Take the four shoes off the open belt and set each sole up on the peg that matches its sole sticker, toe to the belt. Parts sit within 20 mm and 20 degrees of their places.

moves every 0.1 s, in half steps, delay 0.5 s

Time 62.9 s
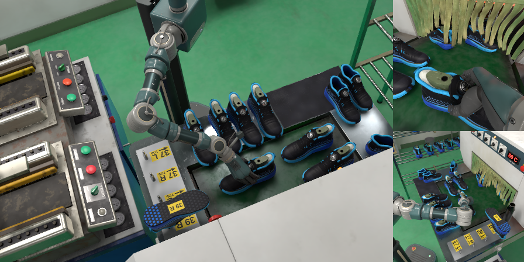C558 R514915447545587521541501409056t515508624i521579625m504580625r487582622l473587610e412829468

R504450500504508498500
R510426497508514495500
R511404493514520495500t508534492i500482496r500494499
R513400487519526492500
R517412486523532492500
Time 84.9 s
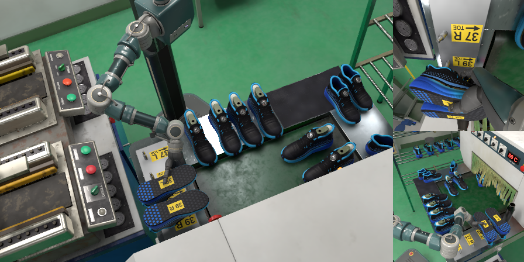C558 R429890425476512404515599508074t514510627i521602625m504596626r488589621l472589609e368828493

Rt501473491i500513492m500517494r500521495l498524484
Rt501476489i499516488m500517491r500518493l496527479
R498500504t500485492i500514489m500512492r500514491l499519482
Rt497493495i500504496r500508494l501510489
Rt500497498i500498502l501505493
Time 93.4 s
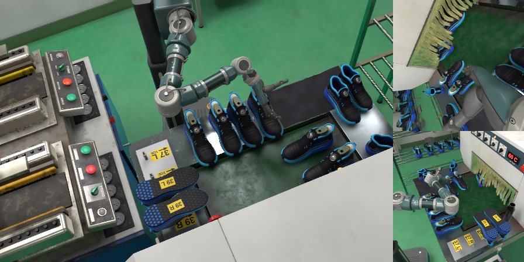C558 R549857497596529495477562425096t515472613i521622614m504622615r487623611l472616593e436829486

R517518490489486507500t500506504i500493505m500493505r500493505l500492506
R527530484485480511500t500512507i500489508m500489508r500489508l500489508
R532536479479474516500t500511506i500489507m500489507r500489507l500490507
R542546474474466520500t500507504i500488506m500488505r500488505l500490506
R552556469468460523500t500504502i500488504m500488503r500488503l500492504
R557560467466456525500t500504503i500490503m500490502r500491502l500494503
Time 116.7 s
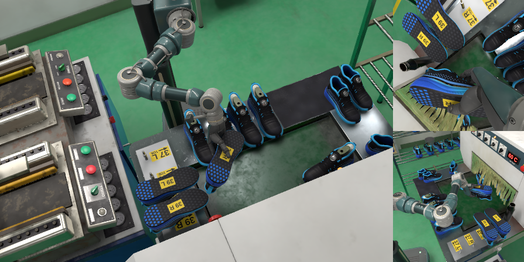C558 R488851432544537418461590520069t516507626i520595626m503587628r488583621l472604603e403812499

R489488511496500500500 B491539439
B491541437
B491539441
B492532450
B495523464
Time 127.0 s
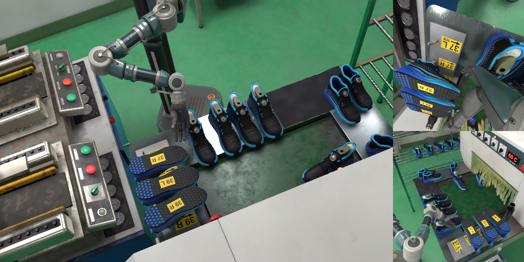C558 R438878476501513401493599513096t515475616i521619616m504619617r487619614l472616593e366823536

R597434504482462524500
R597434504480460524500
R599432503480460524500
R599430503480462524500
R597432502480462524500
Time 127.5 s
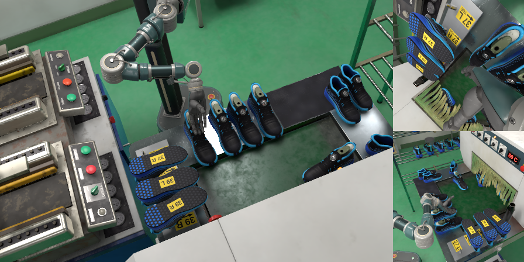C558 R467860477535501406470595490096t515475616i521619616m504619617r487619614l472616593e380821524

R593434502482462524500
R581442503484468519500
R566452502485472515500
R550462502489478513500
R534472503493486509500
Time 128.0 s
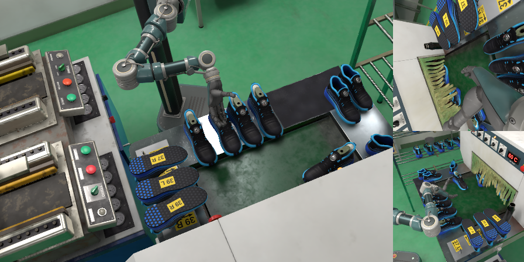C558 R495842478567499425458582461096t515475616i521619616m504619617r487619614l472616593e395821516

R516484505496494504500
hold
hold
hold
hold
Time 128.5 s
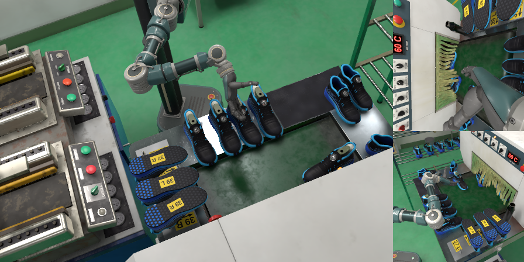C558 R515829478583504445458569442096t515475616i521619616m504619617r487619614l472616593e407823511

hold
hold
R496498502
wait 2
R498498504
hold
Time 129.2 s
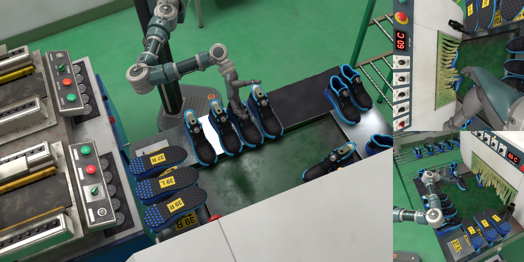C558 R516828478584505446458568440096t515475616i521619616m504619617r487619614l472616593e409823511

B503499500
B511498500
B523495501
B535493501
B544492502
B549491502
B551490502
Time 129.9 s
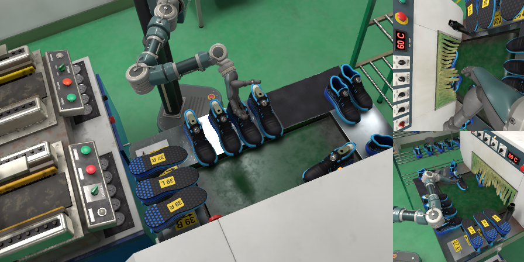C558 R516828478584505446458568440096t515475616i521619616m504619617r487619614l472616593e409823511

B549490501
B544491501
B536493501
B526495500
B514498500
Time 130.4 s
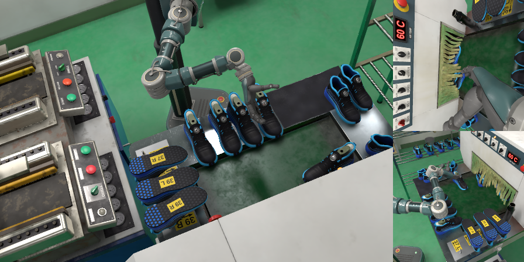C558 R535828471585505447458568440096t515475616i521619616m504619617r487619614l472616593e428823503

hold
hold
hold
hold
hold
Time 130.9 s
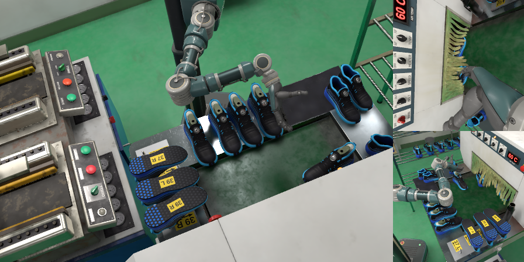C558 R558828463585505447458568440096t515475616i521619616m504619617r487619614l472616593e449823495

hold
hold
hold
R504510502496492504500t500501501i500497502m500498502r500497502l500497502
R514524497493484511500t500508504i500491505m500493505r500491505l500492506
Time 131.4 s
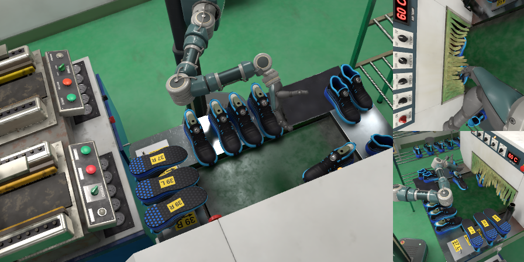C558 R557828463585505447459568440096t515475616i521619616m504619617r487619614l472616593e450823494

R521538492487476515500t500512506i500487507m500488507r500487507l500489508
R529550491484468519500t500510505i500488506m500487505r500488505l500490508
R537564489480458526500t500506504i500490504m500488503r500489502l500490506
R545574488479452530500t500503502i500491502m500489501l500492505
R549578486477450532500t500506502i500492501m500494500r500494500l500497502
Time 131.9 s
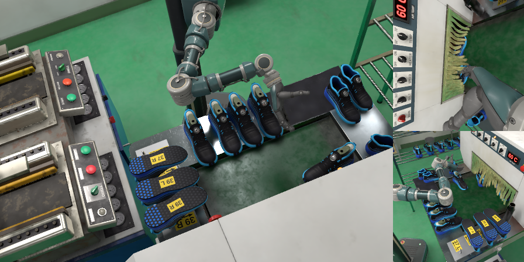C558 R559829463586505449459567438096t515476616i521618617m504618618r487619615l472615594e450823494

R553578485475448534500t500511501i500494500m500495500r500495500l500499501
R553580485475448534500t500507501
R553578485475448532500t500505500
R553574485477450530500t500503500i500498500m500498500
R551570486477454530500t500500499i500501500m500499500l500502499
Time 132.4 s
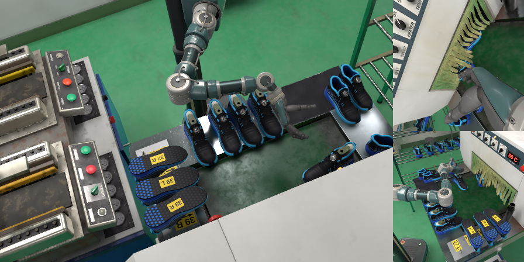C558 R568845460596519478471549418096t515488623i521600625m504600625r488601621l472597606e448823495

R549566488476456528500t500501500i500501500l499500500
R547562490478458528500l500499500
R545558490478460526500
R543556490480462524500l500499501e583526511
R538548493482468522500l500498501
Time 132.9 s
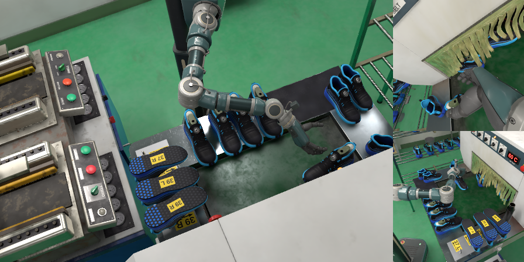C558 R583869457587547516505524403081t515499625i521594625m504595625r488596621l472596606e459827493

R528534498485476515500l500499501
R516524501491484511500l500501500
R504510502495492506500
hold
hold
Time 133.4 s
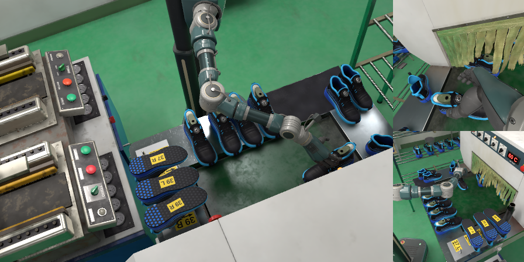C558 R595888454561571535538513408080t515499624i521594625m504594625r488596621l472596606e480835493

hold
hold
hold
R499496506
hold
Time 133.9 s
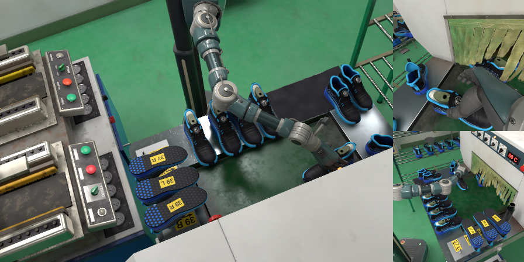C558 R599894453549579538550510414080t515499624i521594625m504594625r488596621l472595607e489839495

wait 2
R498506504
R499514506
R501524508
R501530510500498498500
R501538510
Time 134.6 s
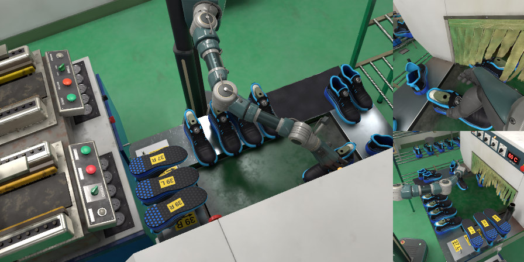C558 R599894453549579537549510414080t515499624i521594625m504594625r488596621l472595607e489838495

R503544510
R503548512500500500500
R503548512
R501542510
R501534510
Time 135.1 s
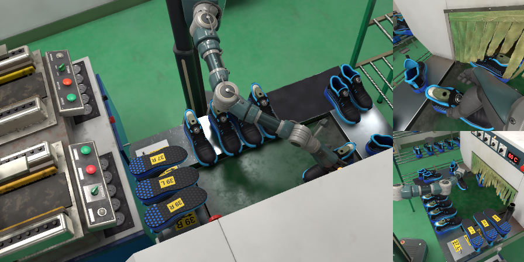C558 R599900454549578538550510414080t515499624i521594625m504594625r488596621l472595607e490841496

R501524508
R501516508500498500500
R499506506
hold
hold
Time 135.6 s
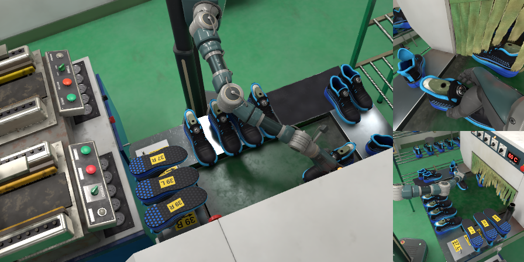C558 R601913456549578538550510414080t515499624i521594625m504594625r488596621l472595607e494847498

hold
R498496504t500505500i500495500m500495500r500494500l500495502
hold
Rt500504500i500495500m500495500r500494500l500495502
Rt500504500i500495500m500495500r500494500l500495501
Rt500504500i500495500m500495500r500494500
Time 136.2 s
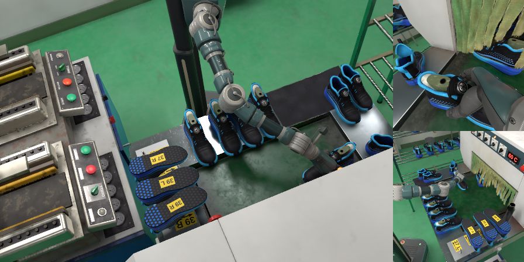C558 R601917457549578539551510415080t515499624i521594625m504594625r488596621l472595607e496850500

Rt500504500i500495500m500495500r500494500l500497500
Rt500504500i500495500m500495500r500495500l500497500
Rt500504500i500495500m500495500r500495500l500496500
Rt500504500i500495500m500495500r500500501
Rt500499500i500495500m500495500r500501500l500502500
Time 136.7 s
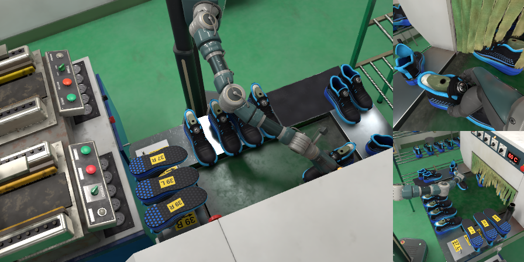C558 R601917457549578539551510415066t515506624i521587625m504587625r488587621l473587610e496850500

Ri500495500m501500500
Rt500508500i500497500m500498500r500499500l500501500
Rt501523498i500490499m500495499r500497500
Rt502535493i500483497m500491498r500496500
R498492504t502536492i499481496m500489497r500495500l500499500
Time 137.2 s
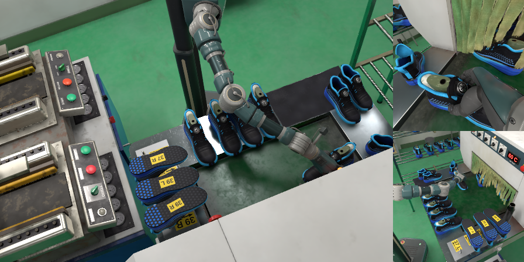C558 R601917457549578539551510415056t515509625i521579625m504580625r488583622l472584609e496850500

R498486502t503536491i499479495m500487497r500495499
R492476501502504498500i499478495m500486497r500494499
R480464498506508497500
R466452497510514497500r501494500
R453442496516522497500
R443446495522530498500
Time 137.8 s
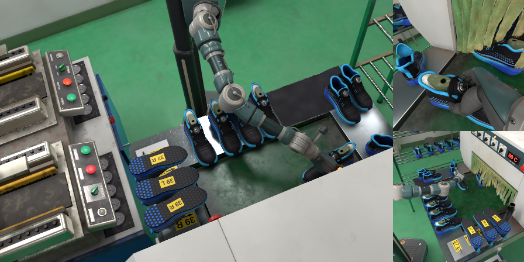C558 R601917457548578539551510415049t515514624i521577625m504578625r487581622l473584610e496850500

R437454493528536498500t506532491r500494499
R435464494532540495500
R437464493534544495500
R441466495536544495500
R444466497536546495500
